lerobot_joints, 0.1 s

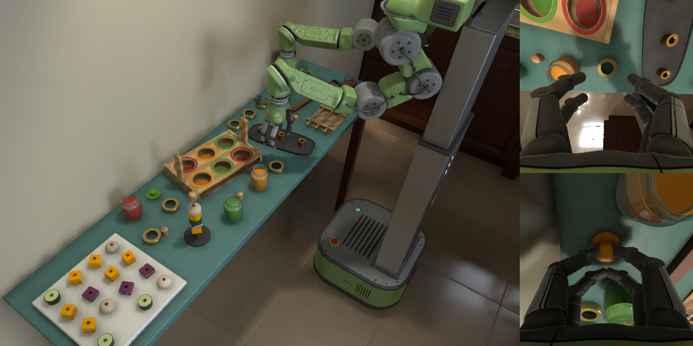R joints -17 19 49 19 147 105 -27, 589 -47 25, 0 0 -100, -98 -19 0, 15, tips 18 -15 146, 18 15 146, -18 5 143, -18 -5 143. L joints 38 -40 88 68 66 -155 118, 344 401 148, 0 0 -100, 0 -100 0, 59, tips 18 38 146, 18 -38 147, -18 -38 147, -18 38 147. Torso joints 771. Base. Camera -260 1405 1131, 39 -59 -70, -82 -57 3
{"right_j1.pos": -16.6, "right_j2.pos": 19.2, "right_j3.pos": 49.2, "right_j4.pos": 18.6, "right_j5.pos": 146.6, "right_j6.pos": 105.0, "right_j7.pos": -27.2, "right_grip.pos": 12, "right_thumb_x.pos": 18.4, "right_thumb_y.pos": -15.4, "right_thumb_z.pos": 146.4, "right_index_x.pos": 18.4, "right_index_y.pos": 15.4, "right_index_z.pos": 146.1, "right_middle_x.pos": -18.4, "right_middle_y.pos": 4.8, "right_middle_z.pos": 142.8, "right_ring_x.pos": -18.4, "right_ring_y.pos": -5.3, "right_ring_z.pos": 142.6, "left_j1.pos": 37.6, "left_j2.pos": -40.3, "left_j3.pos": 88.1, "left_j4.pos": 67.6, "left_j5.pos": 65.7, "left_j6.pos": -154.6, "left_j7.pos": 118.1, "left_grip.pos": 47, "left_thumb_x.pos": 18.4, "left_thumb_y.pos": 37.7, "left_thumb_z.pos": 146.4, "left_index_x.pos": 18.4, "left_index_y.pos": -37.5, "left_index_z.pos": 146.6, "left_middle_x.pos": -18.4, "left_middle_y.pos": -37.5, "left_middle_z.pos": 146.6, "left_ring_x.pos": -18.4, "left_ring_y.pos": 37.5, "left_ring_z.pos": 146.6, "t1.pos": 770.7, "forward.pos": 0.0, "left.pos": 0.0, "turn_left.pos": 0.0}

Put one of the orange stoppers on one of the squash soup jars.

{"right_j1.pos": -16.6, "right_j2.pos": 19.2, "right_j3.pos": 49.2, "right_j4.pos": 18.6, "right_j5.pos": 146.6, "right_j6.pos": 105.0, "right_j7.pos": -27.2, "right_grip.pos": 0, "right_thumb_x.pos": 18.4, "right_thumb_y.pos": 12.8, "right_thumb_z.pos": 131.2, "right_index_x.pos": 18.4, "right_index_y.pos": -23.6, "right_index_z.pos": 123.0, "right_middle_x.pos": -18.4, "right_middle_y.pos": -22.4, "right_middle_z.pos": 124.5, "right_ring_x.pos": -18.4, "right_ring_y.pos": 21.9, "right_ring_z.pos": 125.3, "left_j1.pos": 37.6, "left_j2.pos": -40.3, "left_j3.pos": 88.1, "left_j4.pos": 67.6, "left_j5.pos": 65.7, "left_j6.pos": -154.6, "left_j7.pos": 118.1, "left_grip.pos": 47, "left_thumb_x.pos": 18.4, "left_thumb_y.pos": 37.9, "left_thumb_z.pos": 146.4, "left_index_x.pos": 18.4, "left_index_y.pos": -37.9, "left_index_z.pos": 146.6, "left_middle_x.pos": -18.4, "left_middle_y.pos": -37.9, "left_middle_z.pos": 146.6, "left_ring_x.pos": -18.4, "left_ring_y.pos": 37.9, "left_ring_z.pos": 146.6, "t1.pos": 770.7, "forward.pos": -0.1, "left.pos": 0.0, "turn_left.pos": 0.0}
